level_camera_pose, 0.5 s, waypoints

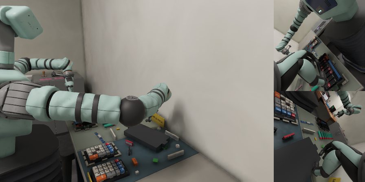R 46 410 777, 11 99 13, -87 3 50, 11, tips 15 22 90, 14 56 91, 5 36 63. L -401 342 958, 0 100 0, -55 0 83, 17, tips 14 -19 91, 14 -60 92, 5 -37 62. Base. Camera 1297, 1 30 95, 100 -2 0
R511603444511599513413503550011t500500500i500500500m500500500 L400585490500600500445500583017t500500500i500500500m500500500 B500500500

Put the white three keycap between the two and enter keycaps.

R533612460524595517441501580011m500500499 L400586490500600500445500583017t500501500i499500501
